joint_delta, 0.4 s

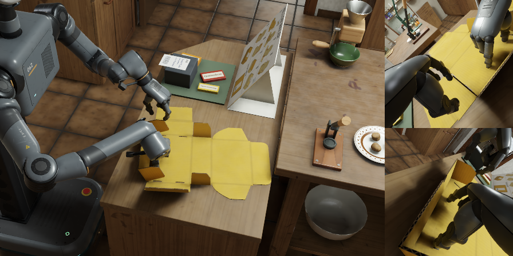R joints 53 51 -57 97 100 -62 -57, 555 -78 818, 8 3 -100, -17 99 1, 58, tips 16 -4 124, 28 97 126, 6 44 73, -13 40 66. L joints 17 25 -33 127 10 -91 38, 511 87 884, 4 -3 -100, -98 17 -4, 26, tips 17 -18 121, 26 -75 122, 6 -45 64, -14 -43 57. Torso joints 595. Base. Camera 861 -1195 2179, -12 69 -72, 98 21 4

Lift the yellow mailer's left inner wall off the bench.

R498493487493485504502502t501498500i500501500m500500500r500500500 L465586613510705605303503t500502487i501497489m500501511r500502510 B500500500
